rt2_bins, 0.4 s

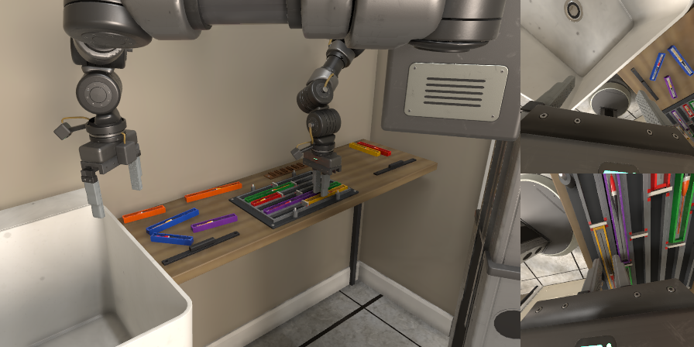R 314 -348 34, 0 0 -100, 83 -55 0, 21. L 608 177 225, 0 0 -100, 0 -100 0, 110. Base. Camera 100 782 597, 31 -86 -41, -94 -33 -2

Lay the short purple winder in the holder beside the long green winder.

0 165 161 140 129 128 121 199 128 128 128 128 128 128 0 128 128 128
